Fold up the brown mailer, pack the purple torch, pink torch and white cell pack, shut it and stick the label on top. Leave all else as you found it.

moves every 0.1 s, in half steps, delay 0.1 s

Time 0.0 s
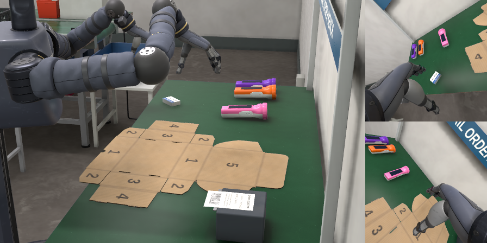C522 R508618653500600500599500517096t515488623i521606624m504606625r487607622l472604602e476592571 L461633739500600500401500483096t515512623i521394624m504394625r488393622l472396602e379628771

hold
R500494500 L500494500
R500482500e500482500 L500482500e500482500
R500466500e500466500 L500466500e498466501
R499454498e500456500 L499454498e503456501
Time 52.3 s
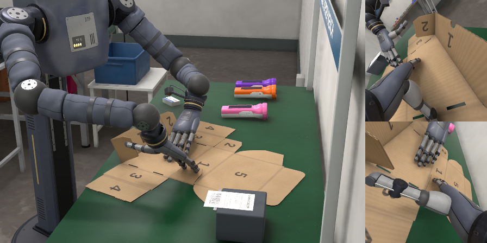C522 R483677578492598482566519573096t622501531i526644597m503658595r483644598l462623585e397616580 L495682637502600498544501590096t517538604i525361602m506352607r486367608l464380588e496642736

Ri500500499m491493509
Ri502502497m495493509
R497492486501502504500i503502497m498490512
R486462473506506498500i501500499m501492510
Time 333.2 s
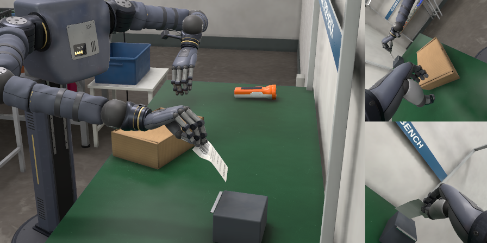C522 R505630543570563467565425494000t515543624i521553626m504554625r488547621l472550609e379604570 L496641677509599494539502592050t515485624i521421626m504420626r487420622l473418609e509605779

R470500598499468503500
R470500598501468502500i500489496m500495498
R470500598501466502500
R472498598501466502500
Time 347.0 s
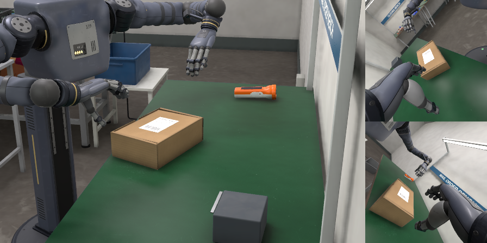C522 R446629595553578533545442568080t515499624i521594626m504594625r488595622l472595607e336603577 L509629695500600498548502588096t515512623i521394624m504393625r487393622l472397603e504598789

hold
hold
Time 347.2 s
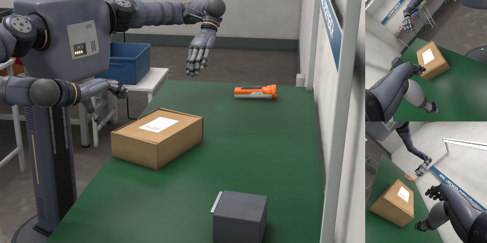C522 R446629595553578533545442568080t515499624i521594626m504594625r488595622l472595607e336603577 L509629695500600498548502588096t515512623i521394624m504393625r487393622l472397603e504598789

hold
hold
hold
hold
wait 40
done
